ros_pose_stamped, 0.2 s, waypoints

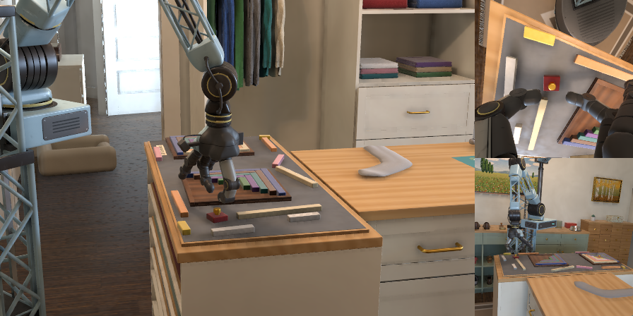R 240 -485 73, 3 8 -100, 37 92 8, 41, tips 0 -34 158, 30 125 157, 0 31 160, -30 124 157. Base. Camera -917 -1480 575, 75 60 -26, 63 -78 0
pose: {position: {x: 0.2404, y: -0.4851, z: 0.0731}, orientation: {x: 0.189, y: 0.981, z: 0.041, w: 0.008}}
gripper: {position: 0.0412}
thumb: {thumb_x: 0.0000, thumb_y: -0.0335, thumb_z: 0.1581}
index: {index_x: 0.0303, index_y: 0.1245, index_z: 0.1567}
middle: {middle_x: 0.0000, middle_y: 0.0310, middle_z: 0.1599}
ring: {ring_x: -0.0303, ring_y: 0.1244, ring_z: 0.1568}
base: {forward: 0.0000, left: 0.0000, turn_left: 0.000}

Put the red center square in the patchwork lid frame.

pose: {position: {x: 0.2403, y: -0.4851, z: 0.0681}, orientation: {x: 0.192, y: 0.981, z: 0.041, w: 0.008}}
gripper: {position: 0.0410}
thumb: {thumb_x: 0.0000, thumb_y: -0.0329, thumb_z: 0.1582}
index: {index_x: 0.0303, index_y: 0.1243, index_z: 0.1569}
middle: {middle_x: 0.0000, middle_y: 0.0309, middle_z: 0.1606}
ring: {ring_x: -0.0303, ring_y: 0.1243, ring_z: 0.1569}
